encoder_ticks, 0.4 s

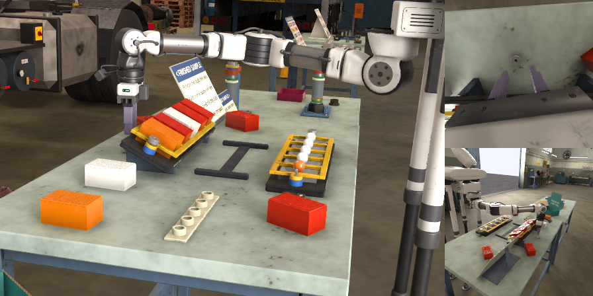R joints 22 94 -89 63 -86 92 32, 880 110 67, 0 1 -100, 16 -99 -1, 44. Torso joints 624. Base. Camera 338 1579 427, 19 -95 -25, -98 -21 4
2297,3123,1030,2761,1072,3099,2410,44,624,0,0,2048

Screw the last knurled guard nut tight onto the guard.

2276,3108,1022,2729,1060,3081,2346,44,624,0,0,2048
